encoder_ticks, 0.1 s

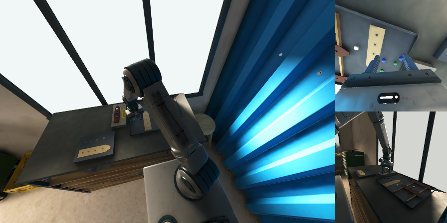R joints -28 43 -2 101 2 36 3, 529 234 83, 0 0 -100, -37 93 0, 66. Torso joints 543. Base. Camera -2 131 770, 62 -15 -77, -24 -97 0
1729,2535,2025,3197,2076,2460,2081,66,543,0,0,2048

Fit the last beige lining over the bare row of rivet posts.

1770,2556,2000,3190,2107,2447,2117,66,543,0,0,2048
